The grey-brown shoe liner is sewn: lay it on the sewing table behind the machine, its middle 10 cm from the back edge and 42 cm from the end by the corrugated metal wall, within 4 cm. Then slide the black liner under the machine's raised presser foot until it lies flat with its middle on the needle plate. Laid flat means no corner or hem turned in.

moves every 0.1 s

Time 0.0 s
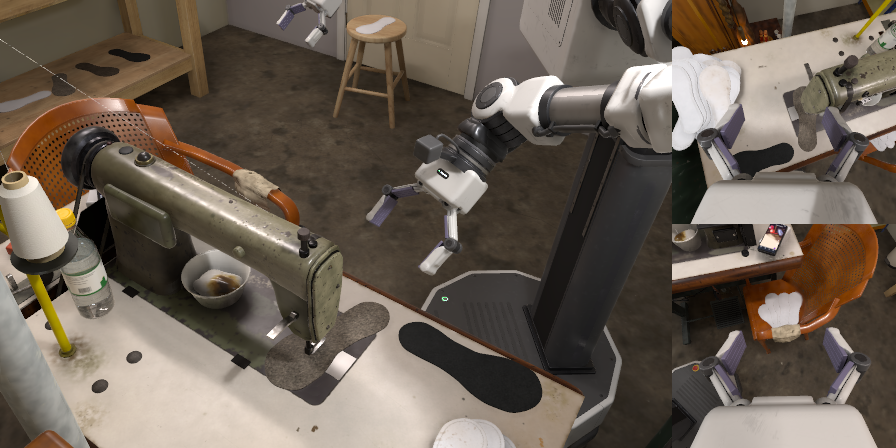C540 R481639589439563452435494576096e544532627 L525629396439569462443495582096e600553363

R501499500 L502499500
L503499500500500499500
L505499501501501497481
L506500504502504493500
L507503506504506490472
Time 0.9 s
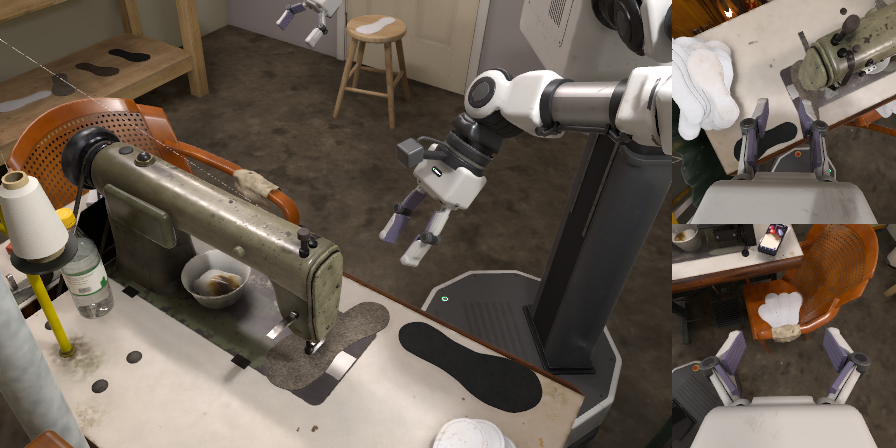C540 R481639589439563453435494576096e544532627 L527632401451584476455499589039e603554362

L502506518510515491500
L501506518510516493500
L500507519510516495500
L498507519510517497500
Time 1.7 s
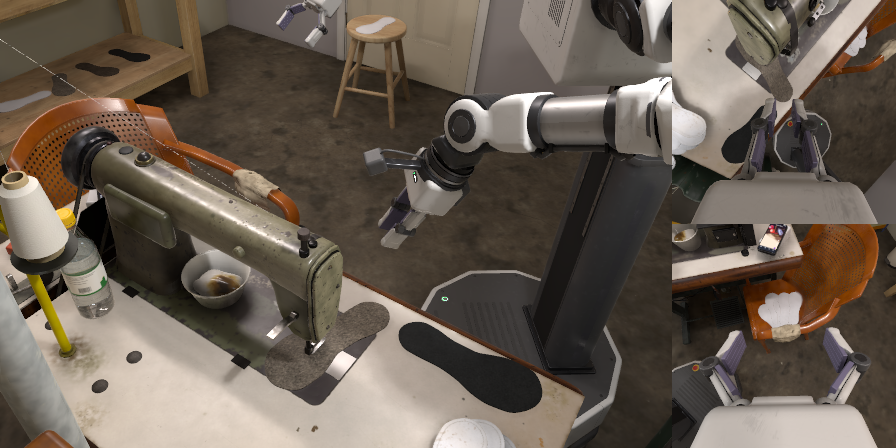C540 R481639589439563453435494576096e544532627 L525638416459589518496479598020e603555362

L497513516509516506500
L497514514509516508500
L498515513508515510500
L500516512508514511500
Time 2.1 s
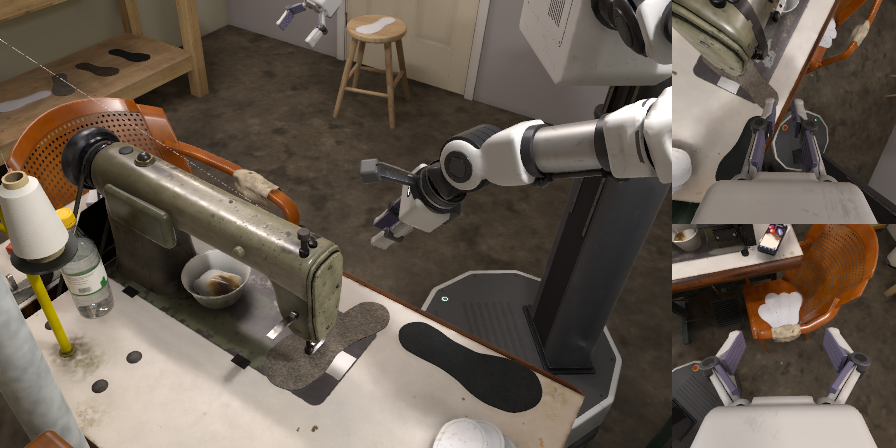C540 R481639589439563453435494576096e544532627 L523644421456582536519469593020e600557362

L502518511508514512500
L502519508507512514500
L506521509507511515500
L510522510507509516500
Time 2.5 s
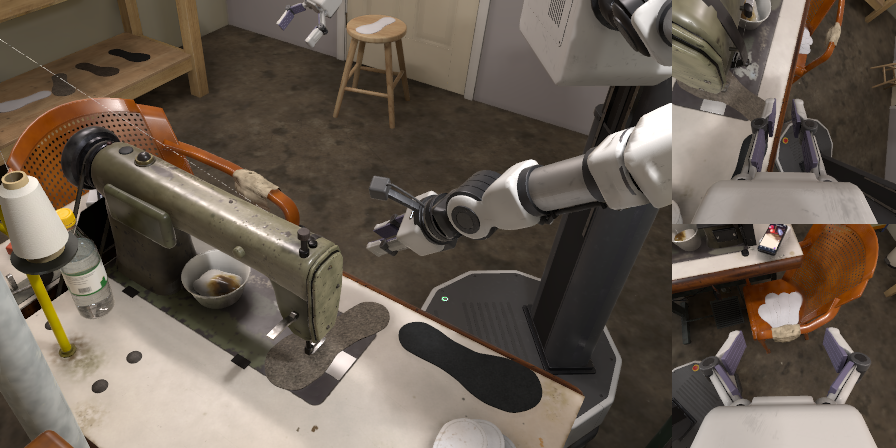C540 R481639589439563453435494576096e544532627 L524652425450569552540465585020e595559363

L512523509508506517500
L510524506507501518500
L506525504505495516500
L501527502502489513500
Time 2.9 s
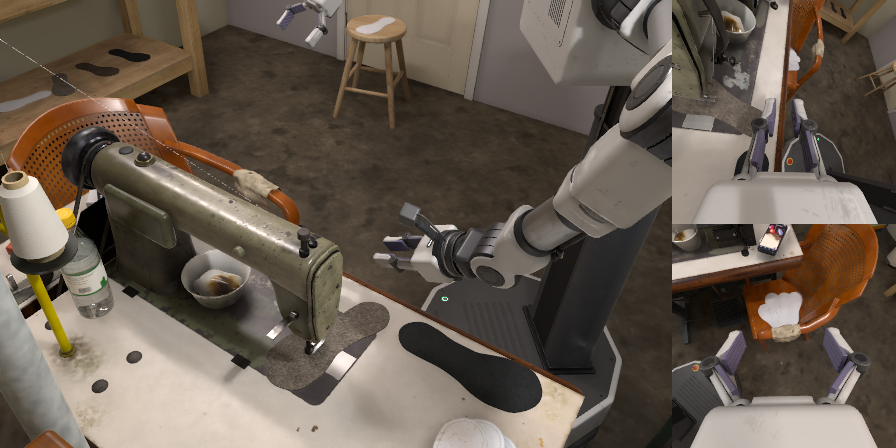C540 R481639589439563453435494576096e544532627 L527662427438552559550467580020e579562367

L495528500498484509500
L491529499495481504500
L490528499491481500500
L491526500489482497500
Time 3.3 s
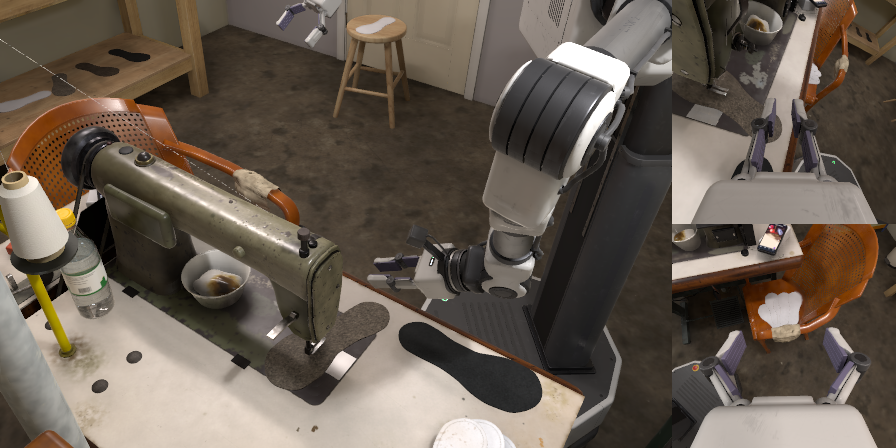C540 R481639589439563453435494576096e544532627 L524673427423549541533475591020e555572382

L492523500488483495500
L494521500487484494500
L496517500487485494500
L499512500488487495500
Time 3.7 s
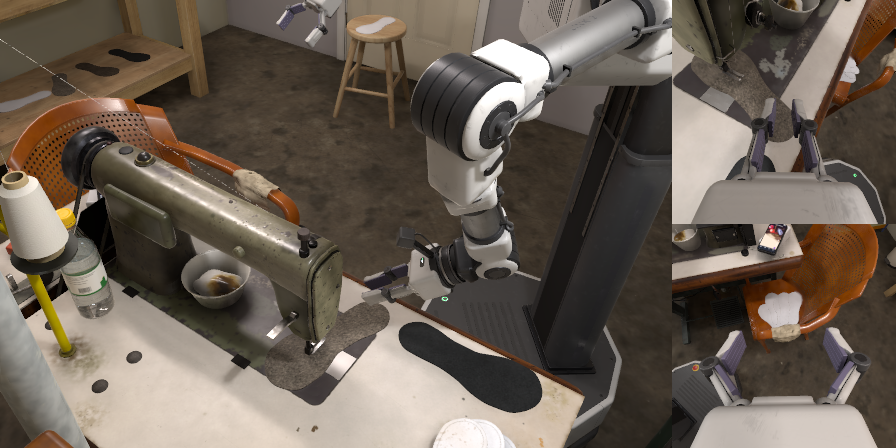C540 R481639589439563453435494576096e544532627 L522682427421559516512490599020e539578399

L500507500490490496500
L501504500493494497500
L501501500496496498500
hold
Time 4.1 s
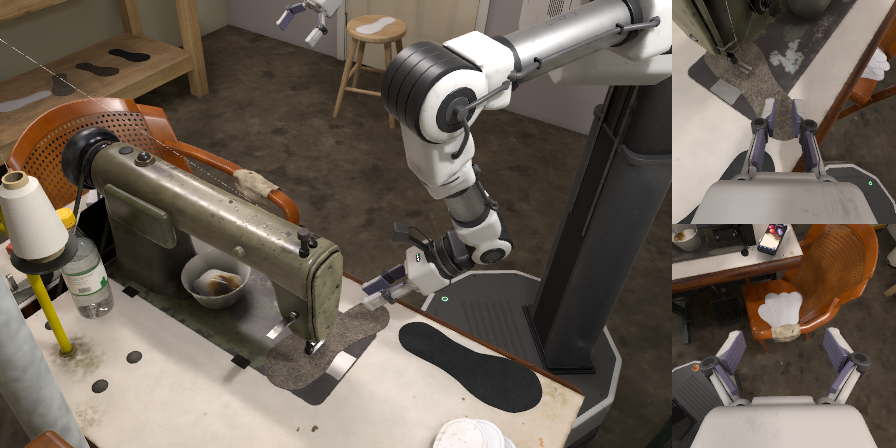C540 R481639590439563452435494576096e544532627 L522685427423564502503500600020e534580409

hold
hold
hold
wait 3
L502506500
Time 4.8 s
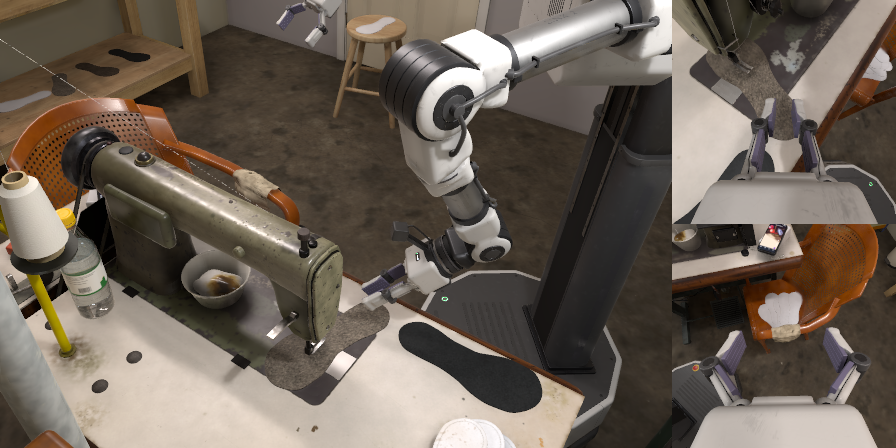C540 R481639590439563452435494576096e544532627 L522685427423564501502500600020e533580410

L503513501
L504517501
L503515501
L503511501
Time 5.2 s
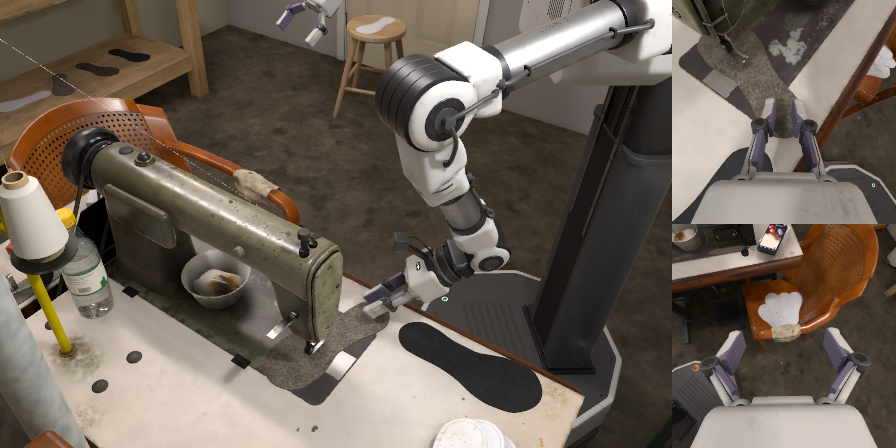C540 R481639590439563452435494576096e544532627 L522691427423564501502500600020e532585413

L502507500
L501504500
L501503500
hold
